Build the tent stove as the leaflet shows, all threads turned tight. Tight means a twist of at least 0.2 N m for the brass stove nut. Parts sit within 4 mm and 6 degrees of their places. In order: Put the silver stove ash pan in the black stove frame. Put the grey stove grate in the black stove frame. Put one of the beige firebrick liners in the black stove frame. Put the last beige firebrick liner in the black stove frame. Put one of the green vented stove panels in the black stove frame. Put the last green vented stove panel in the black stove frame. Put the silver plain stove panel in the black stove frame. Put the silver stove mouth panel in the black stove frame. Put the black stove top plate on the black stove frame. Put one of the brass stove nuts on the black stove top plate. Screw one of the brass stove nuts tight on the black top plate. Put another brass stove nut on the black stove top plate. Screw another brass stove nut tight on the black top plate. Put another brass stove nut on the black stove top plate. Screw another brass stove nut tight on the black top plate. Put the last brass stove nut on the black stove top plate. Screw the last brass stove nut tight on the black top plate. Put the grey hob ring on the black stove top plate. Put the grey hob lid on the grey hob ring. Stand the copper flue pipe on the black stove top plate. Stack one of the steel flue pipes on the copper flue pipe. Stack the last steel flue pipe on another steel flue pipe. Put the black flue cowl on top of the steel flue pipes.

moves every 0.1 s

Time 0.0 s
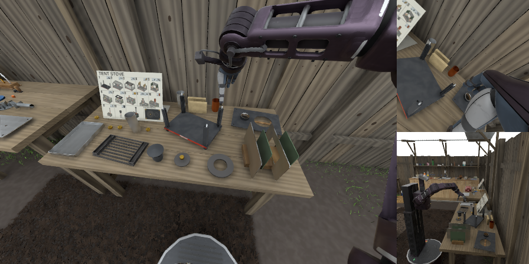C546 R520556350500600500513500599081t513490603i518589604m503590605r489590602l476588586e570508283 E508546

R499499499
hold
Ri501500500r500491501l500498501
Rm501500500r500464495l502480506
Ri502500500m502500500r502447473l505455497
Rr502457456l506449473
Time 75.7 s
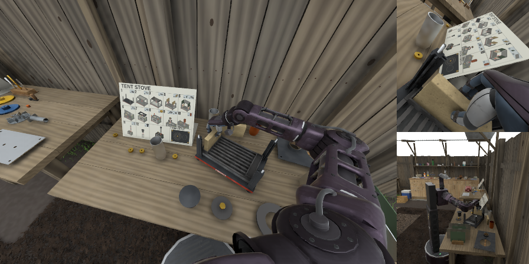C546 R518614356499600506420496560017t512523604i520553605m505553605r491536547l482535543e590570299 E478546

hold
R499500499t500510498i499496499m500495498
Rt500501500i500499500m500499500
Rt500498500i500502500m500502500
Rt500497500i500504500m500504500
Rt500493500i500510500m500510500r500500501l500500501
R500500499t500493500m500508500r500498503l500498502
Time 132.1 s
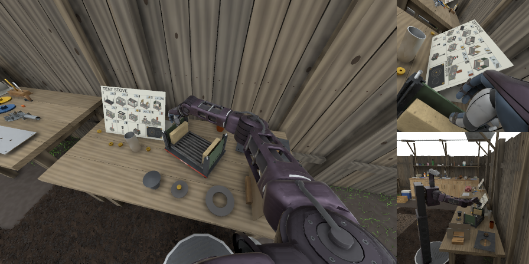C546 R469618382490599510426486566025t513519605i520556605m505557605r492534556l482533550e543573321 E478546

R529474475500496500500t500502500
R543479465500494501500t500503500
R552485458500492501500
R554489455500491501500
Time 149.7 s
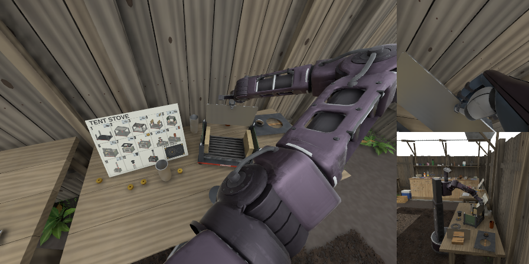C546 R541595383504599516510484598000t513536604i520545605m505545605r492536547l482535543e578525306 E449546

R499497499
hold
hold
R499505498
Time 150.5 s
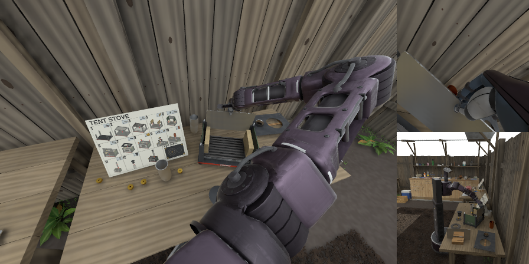C546 R542605383504599516510484598000t513536604i520545605m505545605r492536547l482535543e578531310 E449546

R499540499
R499537498
R499532498
R499521499
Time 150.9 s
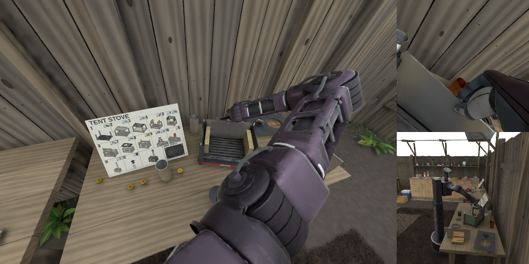C546 R541622383504599516510484598000t513535604i520545605m505545605r492536547l482535543e576539315 E449546

R499512498
R500504498
hold
hold
hold
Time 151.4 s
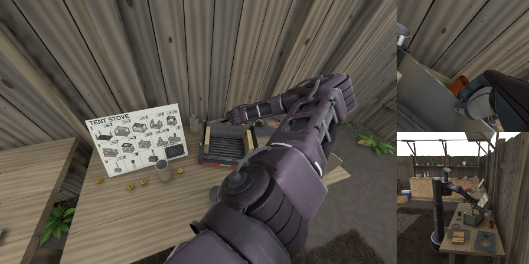C546 R541624383504599516510484598000t513535604i520545605m505545605r492536547l482535543e575541316 E449546

R499499499t501521490i498489495m499488493
Rt501500500i500499500m500499500
Rt500498500i500502500m501502500
Rt500497500i499504500m501504500
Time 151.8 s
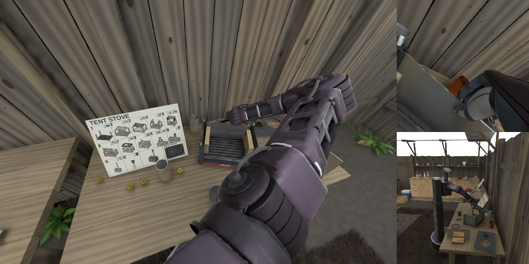C546 R541624383504599516510483598001t513532605i520546605m505546606r492536547l482535543e575542317 E449546

Rt500494499i500507499m500506499r500500501l500500501
Rt500494500i500507500r500499504l501497503
Rt500496500i500503500r500499503l500499503
Rr500499505l501498503
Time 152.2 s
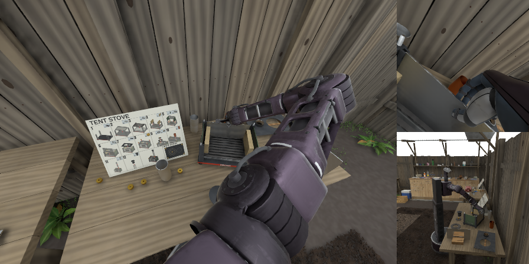C546 R541624383504599516510484598012t513527604i520553605m505551605r492535550l482533545e575541317 E449546

Rr500500503l500500504
Rr500500503
hold
Rr500500501l500500501
Rr500500501
hold
Rr500499501l501500501
hold
R499500500
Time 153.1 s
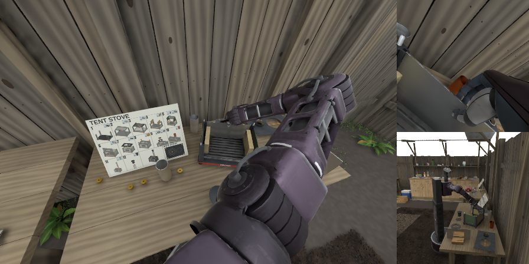C546 R541624383504599516510484598012t513527604i520552605m505552605r492534555l482533550e575541317 E449546

hold
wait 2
R499490499t500495500i500505500m500505500
R500480499
R505472498500502500500
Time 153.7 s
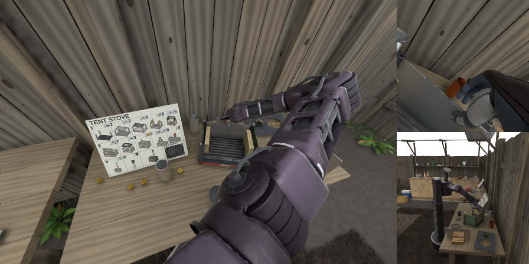C546 R541621383504599516510484598019t513524604i520555605m505555605r492534555l482533550e576540315 E449546

R514472495500504500500
R530475491500508500500
R546479487500511500500
R557484484500515500500
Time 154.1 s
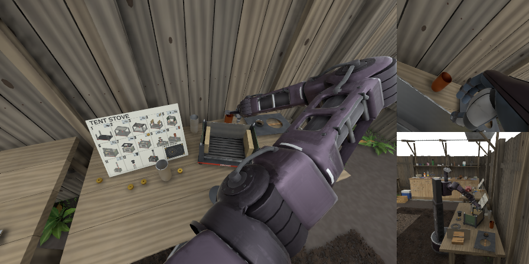C546 R555611380506599516522484596022t513522604i520557605m505557605r492534555l482533550e579531309 E449546

R562488483500517500500
R563492482500519500500
R563494482500521500500
R562495483500522500500
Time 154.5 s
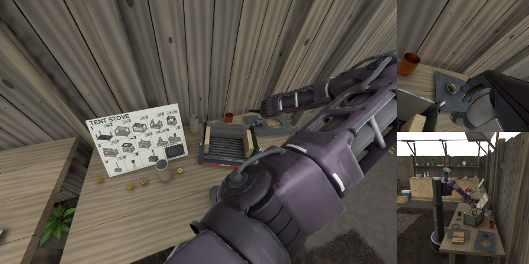C546 R580608373509599514546484587022t513522604i520557605m505557605r492534555l482533550e582524300 E449546

R564496483500523500500
R563498483500522500500
R563500482500523500500
R562501483500522500500
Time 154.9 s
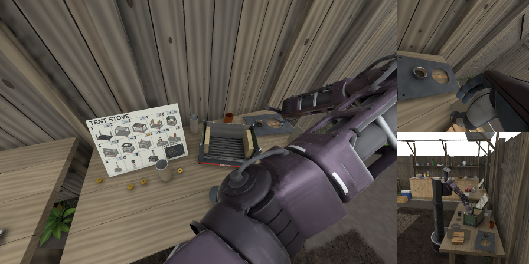C546 R602608367511599511567484572022t513522604i520557605m505557605r492534555l482533550e584522295 E449546

R563502483500522500500
R562504483500521500500
R562506483500520499500
R561508483500518499500
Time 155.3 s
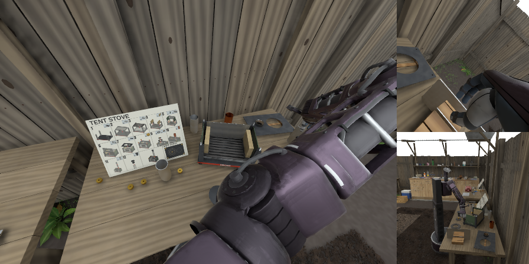C546 R627609361513599508585485550022t513522604i520557605m505557605r492534555l482533550e584524297 E449546

R558511484500517500500
R549515486500513500500
R538518490500509499500
R523517494500506499500
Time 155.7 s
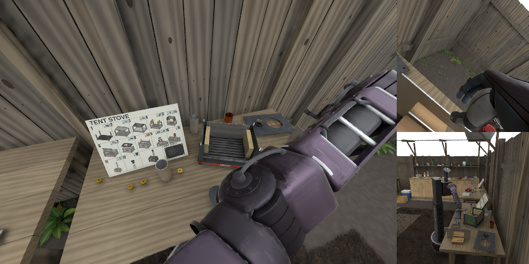C546 R649616355514599505593485533022t513522604i520557605m505557605r492534555l482533550e585534302 E449546

R510514497
R501507499
hold
hold
R498500499
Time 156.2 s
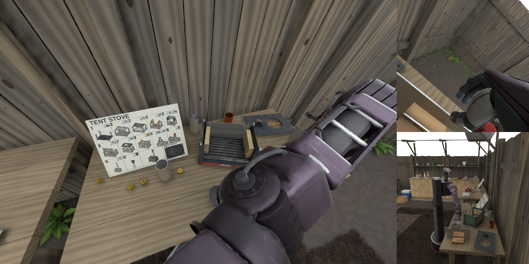C546 R651619354515599505594485531022t513522604i520557605m505557605r492534555l482533550e585539303 E449546

hold
hold
E491500
E467500
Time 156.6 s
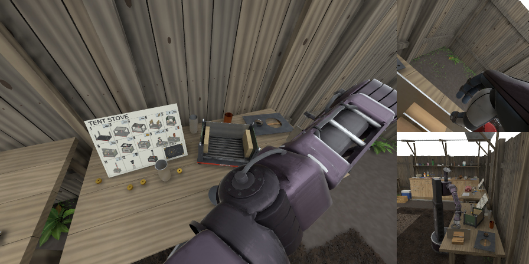C546 R649619357515599505593485532022t513522604i520557605m505557605r492534555l482533550e584539305 E448546

E434500
E404500
E390500
E398500
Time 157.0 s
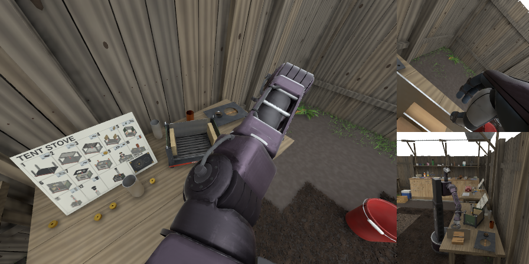C546 R591619402512599510575485565022t513522604i520557605m505557605r492534555l482533550e550539330 E426546

E426500
hold
hold
hold
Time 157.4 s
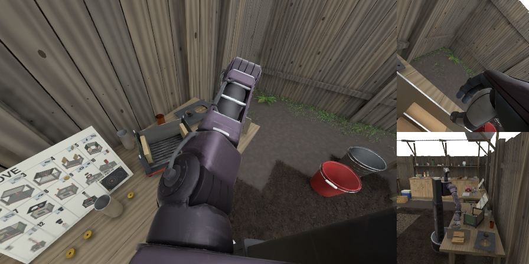C546 R555619416509599512561485578022t513522604i520557605m505557605r492534555l482533550e529539338 E415546

hold
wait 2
R498500498
R498507499
R498515499499500500500
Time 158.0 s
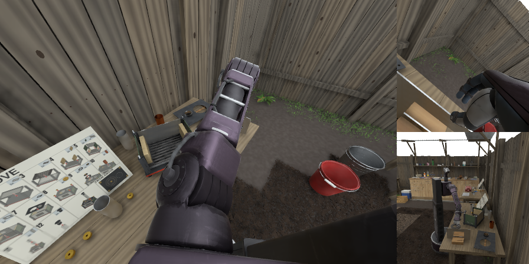C546 R554619417509599512561485578022t513522604i520557605m505557605r492534555l482533550e528540338 E415546

R497521499
R497521499499500500500
R498517499
R498511499
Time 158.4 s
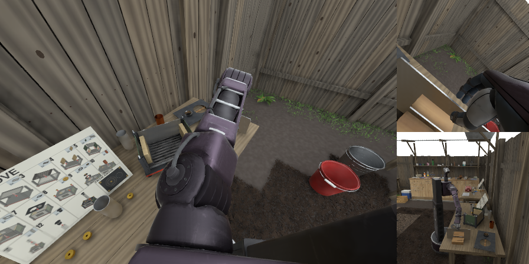C546 R554628417509599511561486578022t513522604i520557605m505557605r492534555l482533550e526547340 E415546

R499506498
hold
hold
hold
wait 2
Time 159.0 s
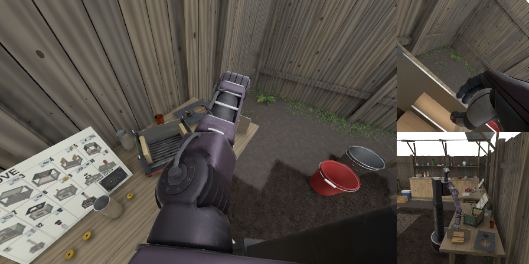C546 R554630417509599511561486578022t513522604i520557605m505557605r492534555l482533550e526549340 E415546

R497498497
R497498496
hold
hold
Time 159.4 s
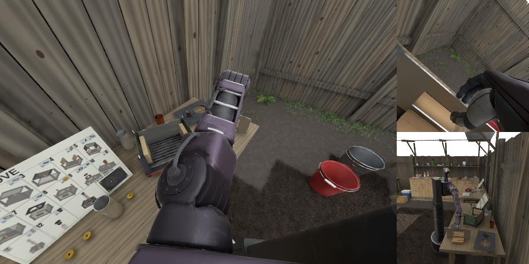C546 R554629417509599511561486578022t513522604i520557605m505557605r492534555l482533550e525548340 E415546

hold
Rt500505500i500496500m500496500
hold
Rt500505500m500496500
Rt500504500i500496500m500496500
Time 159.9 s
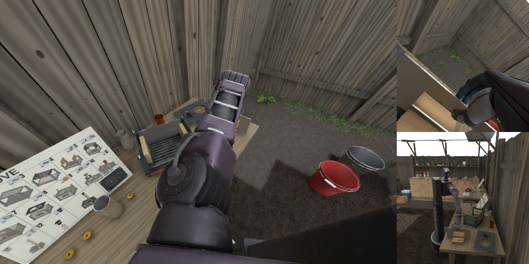C546 R554629417509599511561486578013t513527604i520553605m505552605r492534555l482533550e525548340 E415546

Rt500504500i500496500m500496500
Rt500504500i500496500m500496500
Rt500504500i500496500m500496500
Rt500504500i500496500m500496500
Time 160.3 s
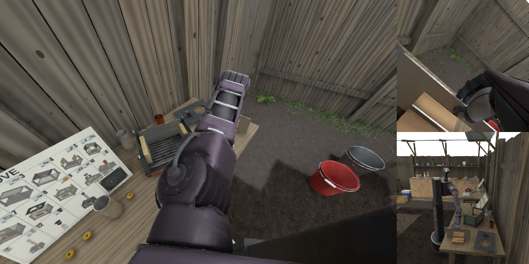C546 R554629417509599511561486578005t513531604i520548605m505548605r492534555l482533550e525548340 E415546

Rt500504500i500496500m500495500
Rt500504500i500495500m500495500
Rt500501500m500499500
Rt502517493i498493497m500493496r500500499l500500499
